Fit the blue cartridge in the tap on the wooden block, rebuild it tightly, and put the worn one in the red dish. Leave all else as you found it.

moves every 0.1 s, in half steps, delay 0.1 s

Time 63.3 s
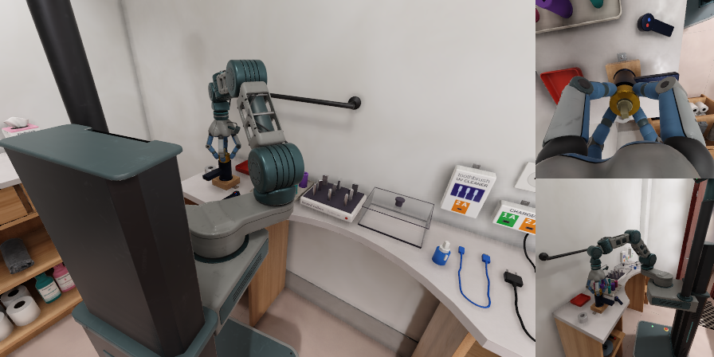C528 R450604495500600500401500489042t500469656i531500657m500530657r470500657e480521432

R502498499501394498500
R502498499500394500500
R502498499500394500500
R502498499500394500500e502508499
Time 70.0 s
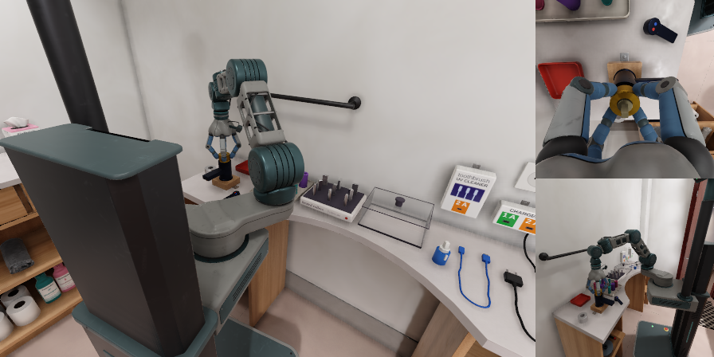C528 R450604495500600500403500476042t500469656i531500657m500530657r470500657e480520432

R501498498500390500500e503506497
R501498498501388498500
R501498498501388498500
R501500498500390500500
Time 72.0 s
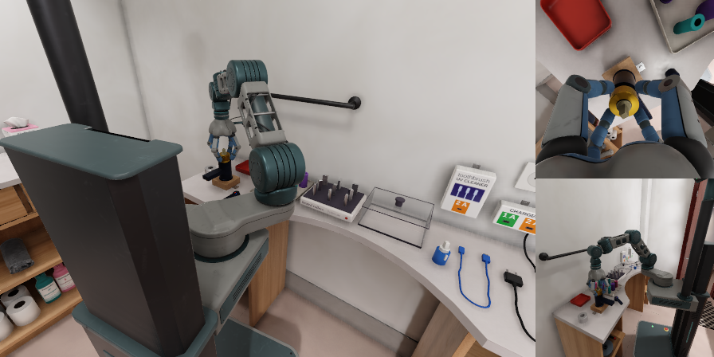C528 R450604495500600500452500412054t500463657i536500657m500536657r463500658e480521432

R500500500500608500500
R502500499500608500500m500501501
R502500501500606500500e503504497
R500498500500606500500
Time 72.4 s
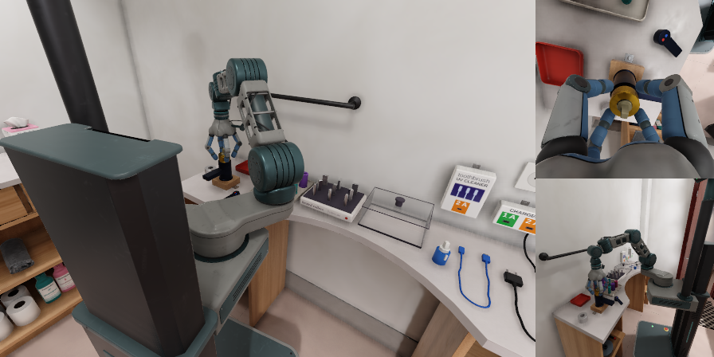C528 R450604495500600500404500473057t500462658i538500657m500537657r463500658e480520432

R500500500500606500500
R498500499500606500500
R500500500500606500500
R500500500500608500500
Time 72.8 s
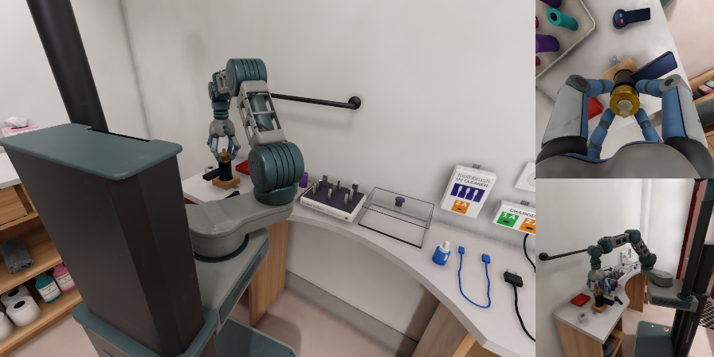C528 R450604495500600500408500540057t500462658i538500657m500538658r463500658e480520432

R500500500499608502500e504504499
R500500500499606502500
R502498499500606500500
R500500500500606500500
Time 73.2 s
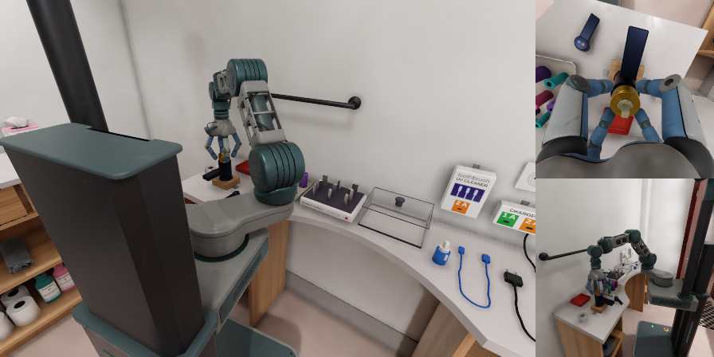C528 R450604495500600500473500596057t500462658i538500657m500538658r463500658e480520432

R499500502500606500500
R500500500500606500500e501502498
R500500500500606500500
R500498500500606500500
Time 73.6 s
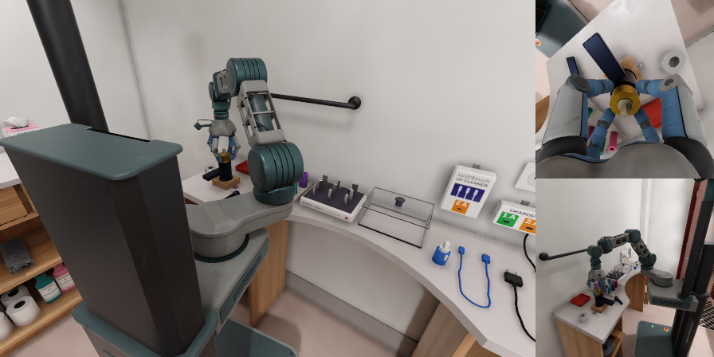C528 R450604495500600500549500587057t500462658i538500657m500538658r463500658e480520432

R500498500500608500500
R500500500500608500500
R500500500502606501500e501502498
R500500500502606501500
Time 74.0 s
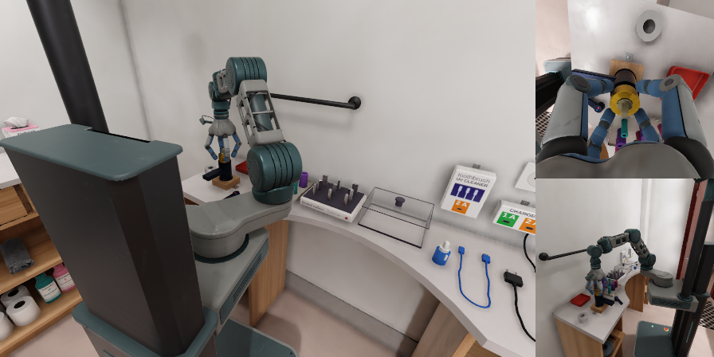C528 R450604495500600500597500526057t500462658i538500657m500538658r463500658e480519432

R501500498500606500500
R500500500500600500500
R500500500500564500500
hold
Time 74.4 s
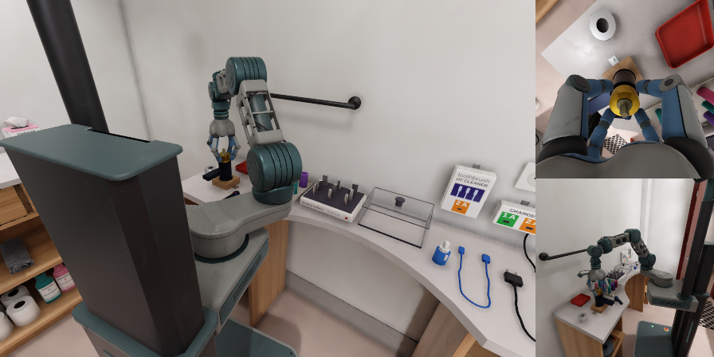C528 R450604495500600500589500455057t500462658i538500657m500538658r463500658e480519432

hold
hold
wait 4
R498498499500498500500t500506500i496500501m500494500r505500500
R498498499500496500500
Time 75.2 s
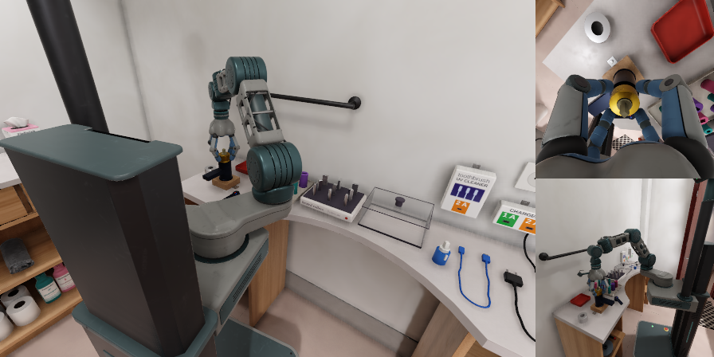C528 R450604495500600500587500451057t500462658i538500657m500538658r463500658e480519432

R500500500500494500500t500506500m500494500r505500500
R502500501500488500500t500506500i495500500m500494500r505500500
R500500500500470500500t500501500i494500500m500499500r505500500
R500500500500448500500i497500499m500499499r500500499e503508497
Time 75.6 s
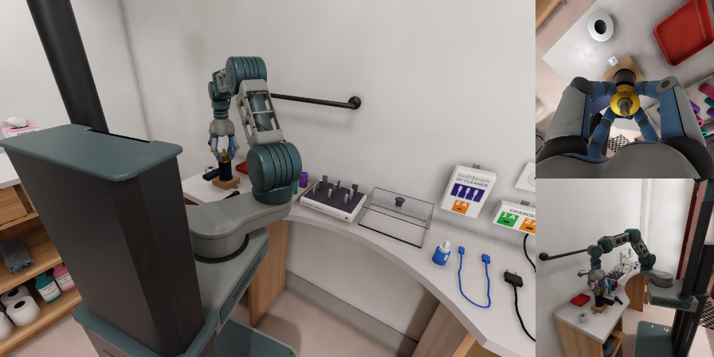C528 R450603495500600500590500456046t500467658i534500658m500533658r467500658e480519432

R500500500500422500500t500509496i488500495m500486494r511500495
R500500500500402500500t500517493i477500490m500474489r523500490
R500500500500394500500t500522490i470500485m500468484r531500485
R500498500500394500500
